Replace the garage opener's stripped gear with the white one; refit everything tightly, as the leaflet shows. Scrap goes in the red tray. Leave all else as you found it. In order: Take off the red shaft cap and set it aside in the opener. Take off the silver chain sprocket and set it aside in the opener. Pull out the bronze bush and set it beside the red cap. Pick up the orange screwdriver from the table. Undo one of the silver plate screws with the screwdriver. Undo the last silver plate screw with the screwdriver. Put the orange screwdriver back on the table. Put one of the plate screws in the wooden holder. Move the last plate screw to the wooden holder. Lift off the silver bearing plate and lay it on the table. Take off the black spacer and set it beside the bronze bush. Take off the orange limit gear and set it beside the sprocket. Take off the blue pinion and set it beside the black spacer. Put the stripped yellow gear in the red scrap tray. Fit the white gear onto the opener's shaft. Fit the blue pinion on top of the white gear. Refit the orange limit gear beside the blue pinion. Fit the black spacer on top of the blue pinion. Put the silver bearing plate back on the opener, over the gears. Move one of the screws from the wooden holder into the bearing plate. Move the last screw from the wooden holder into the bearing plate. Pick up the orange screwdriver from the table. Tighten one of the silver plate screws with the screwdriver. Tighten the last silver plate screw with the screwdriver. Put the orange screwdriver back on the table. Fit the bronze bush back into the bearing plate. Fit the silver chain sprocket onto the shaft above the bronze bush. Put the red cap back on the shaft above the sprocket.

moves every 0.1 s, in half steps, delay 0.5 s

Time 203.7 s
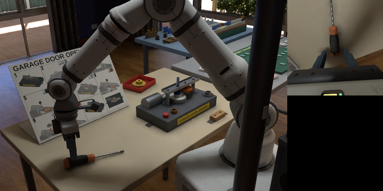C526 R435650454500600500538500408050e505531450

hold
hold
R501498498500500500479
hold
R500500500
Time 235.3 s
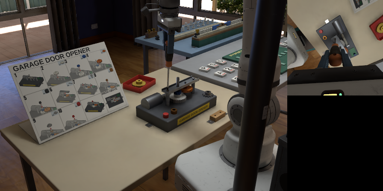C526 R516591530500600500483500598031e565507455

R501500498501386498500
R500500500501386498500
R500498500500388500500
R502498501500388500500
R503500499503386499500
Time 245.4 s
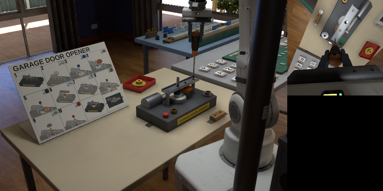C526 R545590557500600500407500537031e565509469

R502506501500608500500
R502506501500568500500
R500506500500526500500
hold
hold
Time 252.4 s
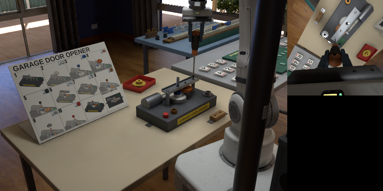C526 R545589557500600500401500487031e566509468

R500500500500386500500
R500500500500386500500
R501498503501386498500
R501500503501388498500
R499500502500388500500
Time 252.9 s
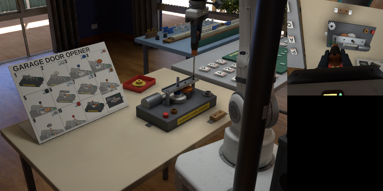C526 R546589557500600500462500407031e566509468

R500500500500386500500
R500498500503394499500
R500498500502434501500
R498498499500476500500
R500500500
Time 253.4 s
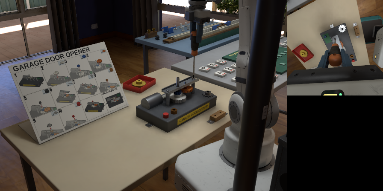C526 R545590558500600500561500421031e565509469

hold
R500500500500496500500
R500506500500484500500
R500514500500480500500
R500510500500526500500
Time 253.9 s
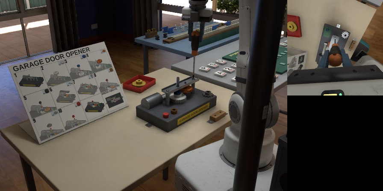C526 R545589558500600500592500460031e565509469

R500508500499580502500
R500508500499608502500
R501508498499614502500
R500508500499616502500
R500508500499616502500
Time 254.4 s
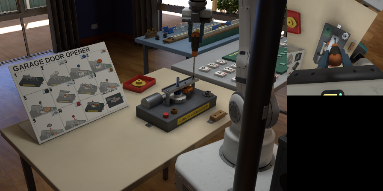C526 R545590558500600500592500461031e565509469

R500508500499616502500
R498508499500616500500
R498508499500614500500
R500508500499614502500
R500508500499616502500
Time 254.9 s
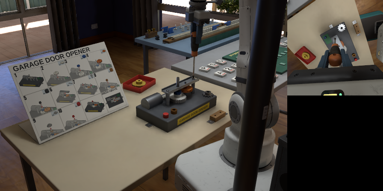C526 R546590557500600500515500401031e566509469

R499508502499616502500
R497508501500614500500
R499508502500616500500
R499508502499616502500
R499508502499616502500
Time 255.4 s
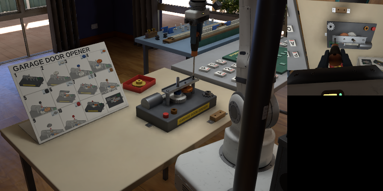C526 R546590557500600500422500438031e566509468

R499508502500614500500
R499508502500614500500
R499508502500616500500
R501508503499616502500
R501508503499614502500
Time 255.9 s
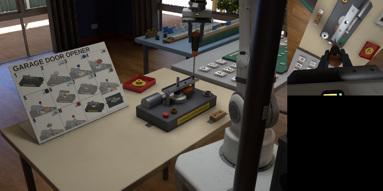C526 R545590557500600500407500537031e565509469

R501508503498610499500
R499502502498584499500
R500494500500546500500
R501494498500480500500
R501494498501422498500
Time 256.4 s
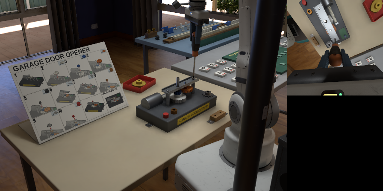C526 R545590557499600500485500599031e565509469

R500498500501394498500
R498498499500388500500
R501500498500386500500
R501500498500386500500
R501500498501388498500
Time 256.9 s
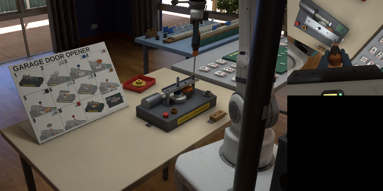C526 R545590557500600500496500600031e565509469

R501498498501388498500
R503498499501386498500
R502500501500386500500
R502500501500388500500
R500500500501388498500
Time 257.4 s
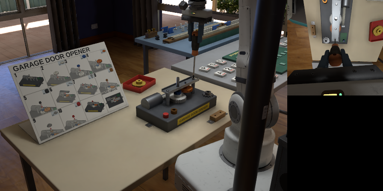C526 R545590557500600500412500547031e565509469

R501498498501386498500
R502498501501386498500
R502498501500386500500
R502500501500386500500
R500500500501388498500
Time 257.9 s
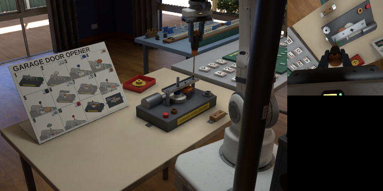C526 R545590557500600500415500448031e566509468

R499500502501388498500
R499500502500386500500
R501500503500386500500
R500498500502386501500
R500500500503392499500
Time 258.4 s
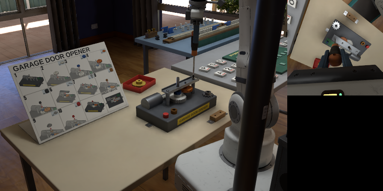C526 R546590557500600500503500400031e566509469

R500506500501418498500
R500514500500456500500
R500510500500522500500
R500510500500580500500
R500508500499608502500
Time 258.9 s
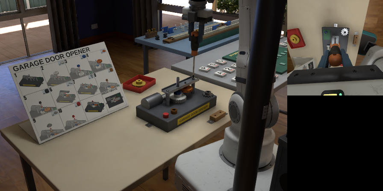C526 R545590558500600500587500451031e566509469

R500508500499616502500
R500508500499616502500
R500508500499616502500
R500508500499616502500
R500508500499616502500
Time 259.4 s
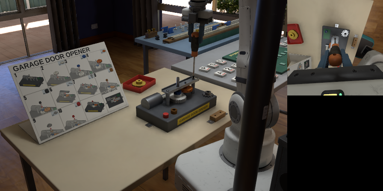C526 R545590557500600500570500429031e565509469

R498508499500616500500
R498508499500616500500
R500508500499616502500
R499508502499616502500
R499508502500616500500
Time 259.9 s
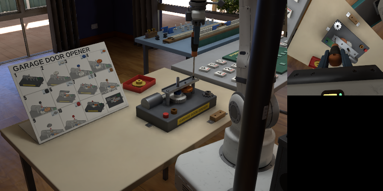C526 R546591557500600500474500404031e566509469

R497508501500616500500
R499508502500616500500
R499508502500616500500
R499508502500616500500
R499508502500616500500
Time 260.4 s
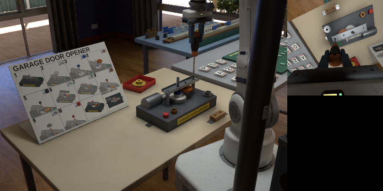C526 R545591557500600500403500475031e565509469

R501508503500616500500
R501508503500616500500
R501508503500616500500
R501508503500608500500
R502508501500570500500
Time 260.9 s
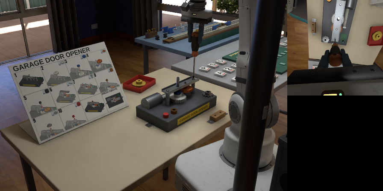C526 R545591557500600500430500571031e565509469

R502508501500528500500
hold
hold
R500500500500518500500
R500494500500522500500
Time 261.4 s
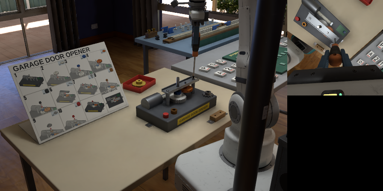C526 R545591557500600500513500599031e565509469

R500492500501476498500
R499494497501420498500
R499498497500394500500
R500498500500388500500
R500498500501388498500
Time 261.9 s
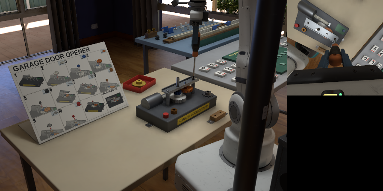C526 R545590557500600500524500597031e565509469

R501500498501388498500
R501500498501386498500
R503500499500386500500
R503498499500386500500
R502498501501388498500
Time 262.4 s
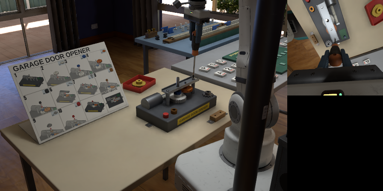C526 R545590557500600500439500579031e565509469

R500498500501388498500
R500500500501386498500
R502500501501386498500
R502500501501386498500
R502500501500386500500
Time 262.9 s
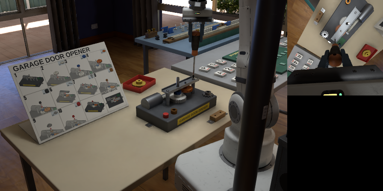C526 R545590557500600500401500487031e566509468

R502500501500388500500
R500498500501388498500
R500498500501386498500
R499500502501386498500
R499500502500388500500
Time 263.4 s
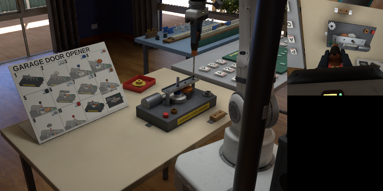C526 R545590557500600500462500407031e566509469

R500500500500386500500
R500500500500392500500
R500506500502418501500
R500512500502456501500
R500510500500522500500
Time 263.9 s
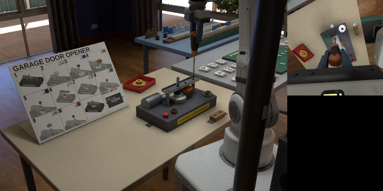C526 R545590558500600500561500421031e565509469

R500508500500580500500
R500508500497608501500
R501508498499614502500
R500508500499616502500
R500508500499616502500
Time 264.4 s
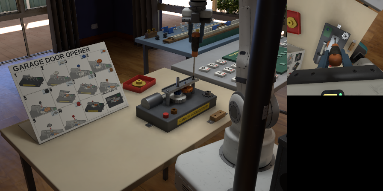C526 R545591557500600500592500460031e565509469

R500508500499616502500
R498508499499616502500
R498508499499616502500
R498508499499616502500
R499508502499616502500
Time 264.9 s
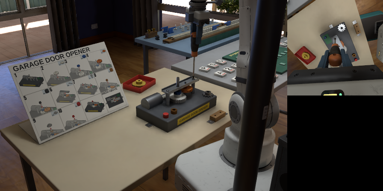C526 R546591557500600500515500401031e566509469

R499508502499616502500
R497508501499616502500
R497508501500616500500
R497508501500616500500
R499508502499616502500
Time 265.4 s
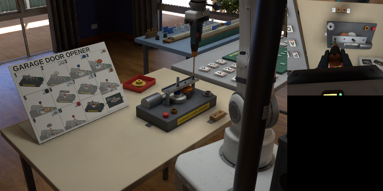C526 R545591557500600500422500438031e566509469

R499508502499616502500
R499508502499616502500
R499508502500616500500
R499508502500616500500
R501508503499614502500
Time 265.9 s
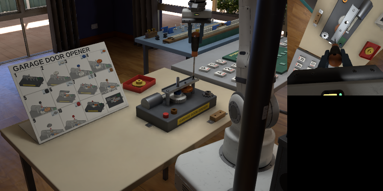C526 R545591557500600500407500537031e565509469

R501506503499610502500
R501500503500586500500
R500494500500546500500
R500492500500480500500
R501494498501422498500
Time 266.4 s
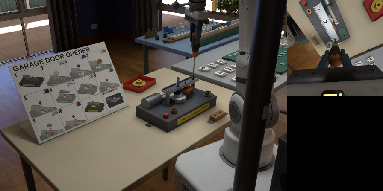C526 R545591557500600500485500599031e565509469

R498498499501394498500
R499498497500388500500
R501498498500386500500
R503500499501386498500
R501500498501386498500
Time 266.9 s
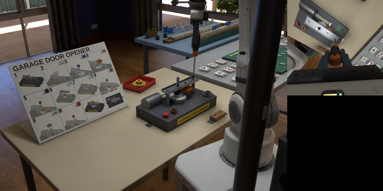C526 R545590557500600500497500600031e565509469

R501498498500388500500
R500498500500388500500
R502500501501386498500
R502500501501386498500
R503500499501386498500
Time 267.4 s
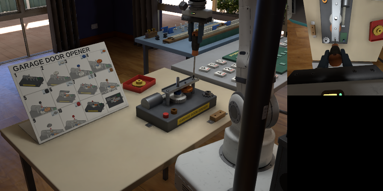C526 R545590557500600500412500547031e565509468

R502500501501388498500
R500498500500388500500
R500498500500386500500
R502500501501386498500
R502500501501386498500
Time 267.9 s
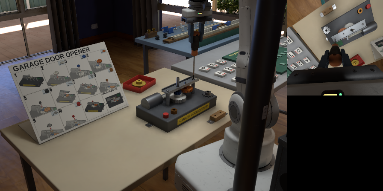C526 R545590557500600500415500447031e566509468

R499500502500386500500
R499498502500388500500
R499498502503388499500
R500500500503386499500
R500500500500394500500
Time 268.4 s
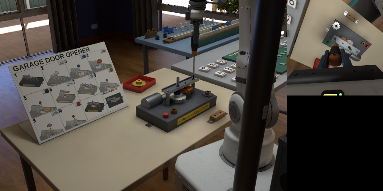C526 R546590557500600500503500400031e566509469

R500500500500434500500
R500500500500476500500
hold
R500498500
R500500500500496500500
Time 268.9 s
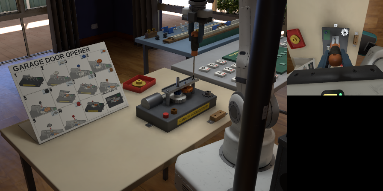C526 R545590558500600500587500451031e565509469

R500506500500484500500
R500512500500480500500
R500510500500526500500
R500508500499580502500
R500508500499608502500
R500508500499614502500
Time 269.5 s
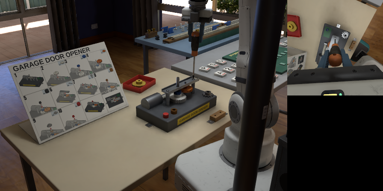C526 R545590558500600500593500463031e565509469

R500508500499616502500
R500508500499616502500
R500508500499616502500
R498508499499616502500
R498508499499614502500
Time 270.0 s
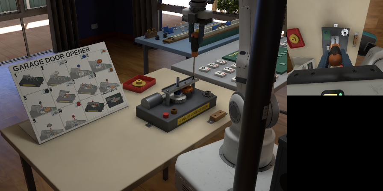C526 R546591557500600500562500422031e565509469

R498508499500614500500
R498508499499616502500
R500508500499610502500
R499508502499570502500
R499508502500530500500
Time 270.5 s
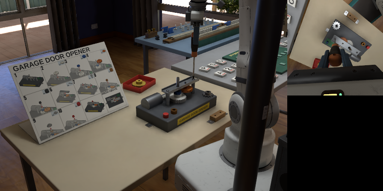C526 R546591557500600500463500407031e566509469

hold
hold
R500508500500530500500
R500508500500556500500
R500508500500568500500
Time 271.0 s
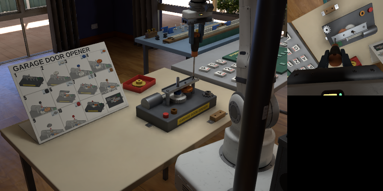C526 R545591557500600500408500462031e565509469

R500508500500566500500
R499508502500544500500
hold
R500508500500510500500
hold
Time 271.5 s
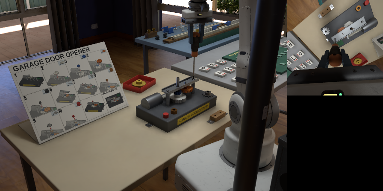C526 R545591557500600500401500485031e566509469

hold
R501494503
R498482499498504499500
R490472481500494500500
R478466458502480501500
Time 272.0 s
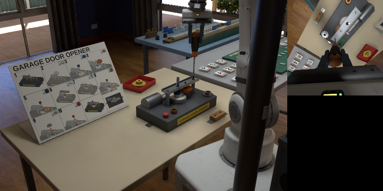C526 R545591557500600500400500508031e565509468

R463480431500462500500
R451502420498450499500
R443508409500446500500
R441510408499446502500
R438514413499446502500
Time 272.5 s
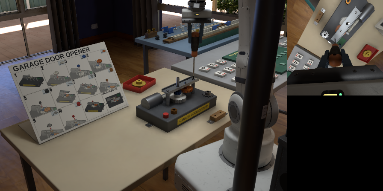C526 R544588554500600500400500505031e566508464

R435518416498444499500
R432520417500444500500
R430522420499446502500
R429522422499446502500
R426524423498444499500
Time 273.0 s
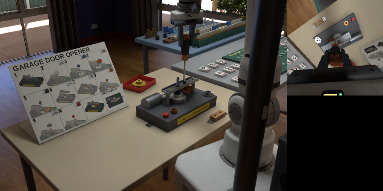C526 R530588532500600501409500460031e569507449

R425524424498444499500
R425524424499446502500
R426524423499446502500
R427522421499444502500
R427522421499444502500
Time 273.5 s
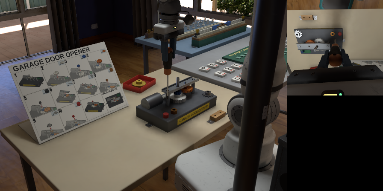C526 R511594511500600501440501420031e572507446

R428522419498446499500
R428524419500446500500
R433530424499446502500
R447538439499452502500
R461546458499462502500
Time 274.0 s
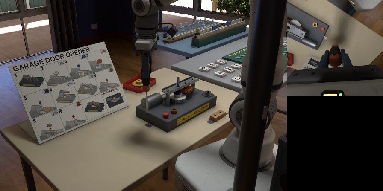C526 R492600490500600501487501401031e567507449

R479556479498478499500
R492560493
R498540499
R500514500
hold
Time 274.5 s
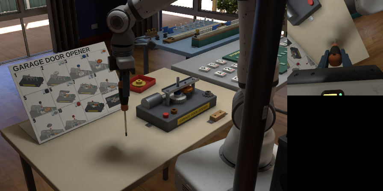C526 R476608471500600501534501406031e556508451

hold
R499508502500500500508
R500516500
R492512498
R483506493500500500508
